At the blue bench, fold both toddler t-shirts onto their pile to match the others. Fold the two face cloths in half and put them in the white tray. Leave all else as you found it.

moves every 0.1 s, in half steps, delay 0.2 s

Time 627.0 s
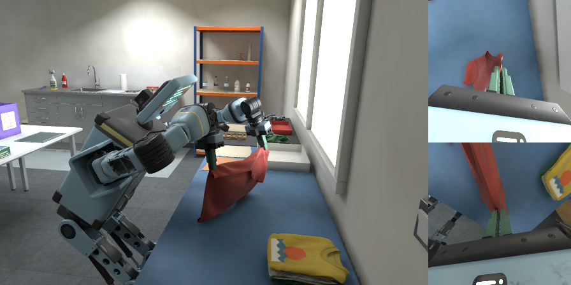C516 R500605532517598487574478436004e455570473 L558605601534594507573478436004e501582658

R553468480494480491500 L504466511493482493500
R555468480496482491500 L506466509492484491500
R555468480496482491500 L505466507492484491500
R558470481496482489500 L507468507493484493500
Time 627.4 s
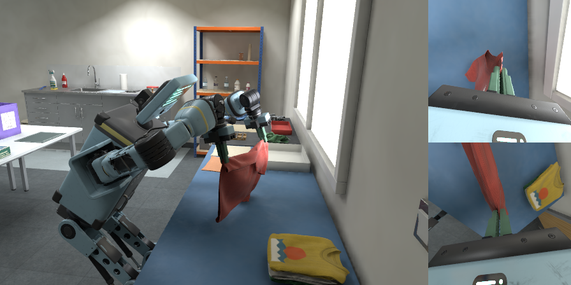C516 R512597528525596486582471450004e456569475 L558597605537593507582471450004e499577660

R560470481496484489500 L507470507493484493500
R560470483494484491500 L509472504494484491500
R560472483494482491500e507490517 L509474504494484491500
R562476485496482489500e507492517 L511476504492484491500
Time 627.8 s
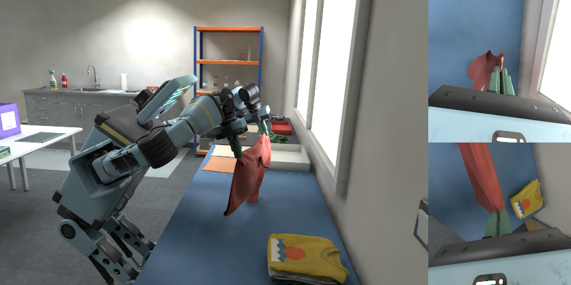C516 R523591524532594487585465461004e457568478 L560590606541591506585465461004e498574660

R562478485496482489500 L511476502492484491500
R563480487496482489500 L512482500492484491500
R563482487496486489500 L516484499492486491500
R563488489496490489500 L526488499494490491500
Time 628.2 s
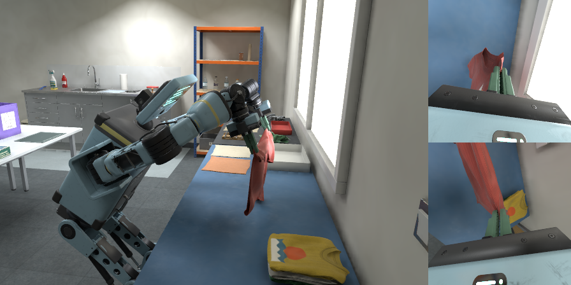C516 R538584520541590489587457476004e460567482 L562584607547588507586456475004e498572659

R565490490498494486500 L538488495494496489500
R567492488498496486500 L551490491494498487500
R563492489498498488500 L559492491496498489500
R551494491498498490500 L552496493496498491500
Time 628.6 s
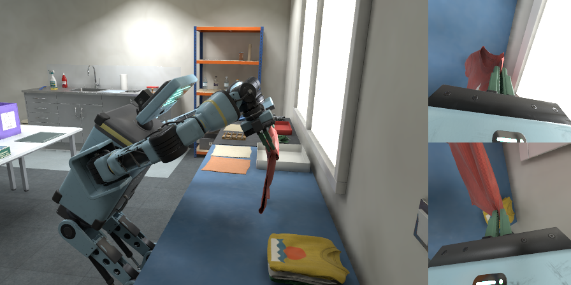C516 R550581518548587490585451484004e464567488 L567582607551586507585450483004e498571657

R535496494499498492500 L535498494497500492500
R518498499499500494500 L518498497499500494500
hold
hold
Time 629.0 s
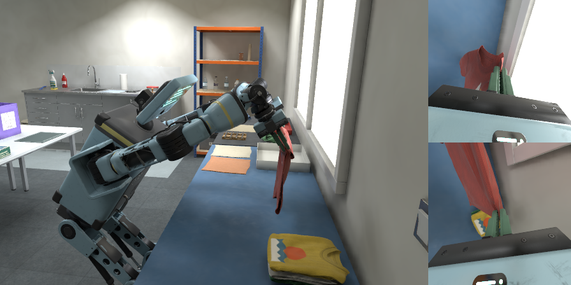C516 R563580515555583491582444486004e468568495 L578580605557582504582444486004e498571650

R500500498 L500500500
hold
hold
hold
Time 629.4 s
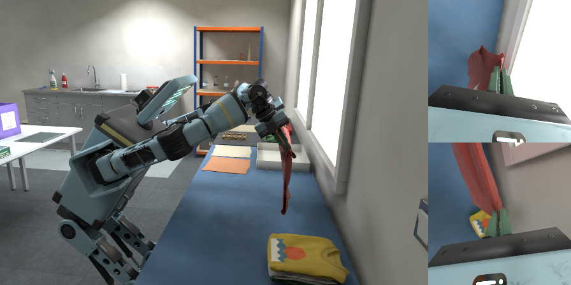C516 R564580515556582490581443486004e468568495 L579580604559581504580442486004e498571650

hold
hold
hold
hold
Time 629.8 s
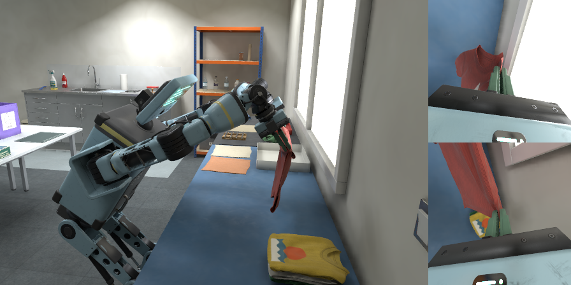C516 R564580515557582490581443486004e468568495 L579580604559581504581442486004e498571650

hold
hold
hold
hold
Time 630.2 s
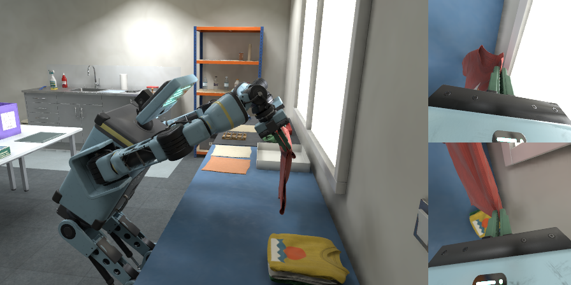C516 R564580515557582490581443486004e468568495 L579580604559581504581442486004e498571650

hold
hold
hold
hold
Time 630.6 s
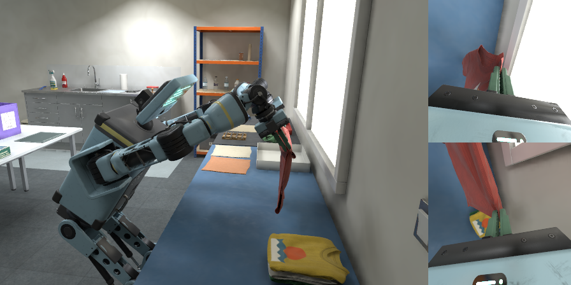C516 R564580515557582490581443486004e468568495 L579580604559581504581442486004e498571650

hold
hold
hold
hold
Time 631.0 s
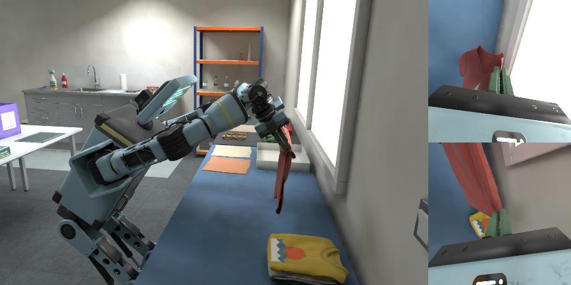C516 R564580515557582490581443486004e468568495 L579580604559581504581442486004e498571650

hold
hold
hold
R488508502 L490508502498500502500
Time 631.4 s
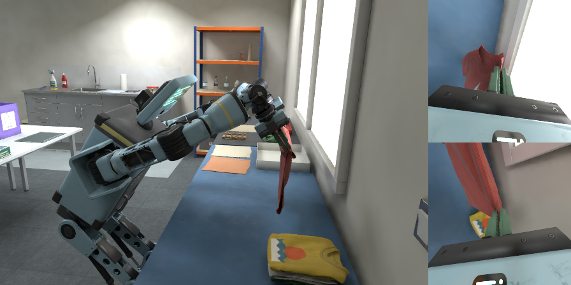C516 R564580515557582490581443486004e468568495 L579580604559581504581442486004e498571650

R476516502500500502500 L477516506e504506532
R466526502501500504500 L465526508498500502500e503510548
R458532505501500504500 L457532510499502504500
R454536506501500504500 L455536510499502506500
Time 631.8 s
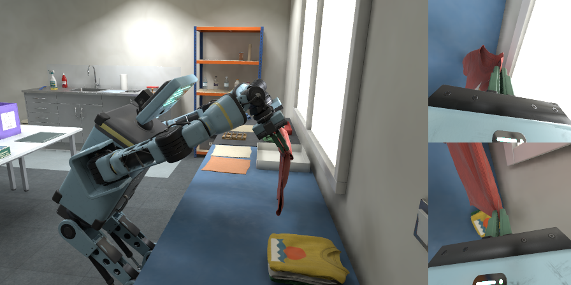C516 R563581516556582490581443486004e467569492 L578581605558581504581443486004e498572653

R454536506501500506500 L457534510497502507500
R456536506501500506500 L457536510
R456536506 L457536510499500504500
R456538506501500504500e480510467 L457538508499500504500
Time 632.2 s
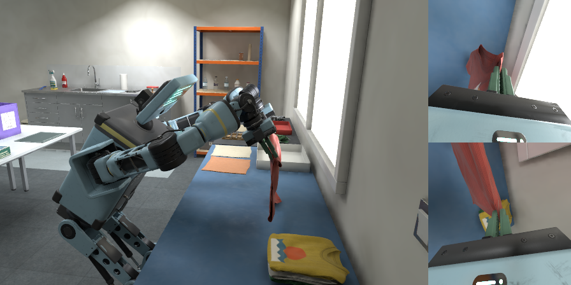C516 R552589517554584491583445486004e463573482 L567589607555583502583446486004e499576664

R458540505 L458538505499502504500
R459538507501500504500 L461540507499502504500
R461540507 L461540507499500504500
R461540507501498504500 L459540507499500504500
